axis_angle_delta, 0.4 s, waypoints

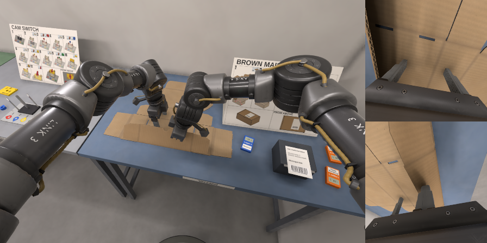R 548 40 883, 22 24 -94, -96 23 -17, 0. L 662 118 836, -2 -10 -99, 98 -18 0, 94. Base. Head 2 50. Camera 124 1 1465, 65 2 -76, 3 -100 0

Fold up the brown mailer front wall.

right position: -1.3 -0.4 0.9; rotation: -0.31 0.82 -0.49 0.4
left position: -0.2 0.1 -1.2; rotation: -0.78 0.44 -0.45 0.2; gripper: 9.4
base: 0.0 0.0 0.0
